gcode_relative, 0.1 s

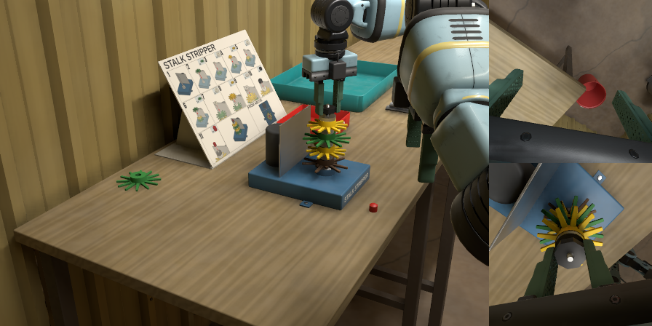R 553 -385 200, 0 0 -100, -88 -47 0, 32. L 429 56 287, 0 0 -100, 0 100 0, 110. Base. Camera 581 825 629, 12 -90 -42, -99 -12 -2

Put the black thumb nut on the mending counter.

T1 G91 G1 X-0.4 Y0.0 Z1.1 A0.0 B0.0 C12.6 S1.4
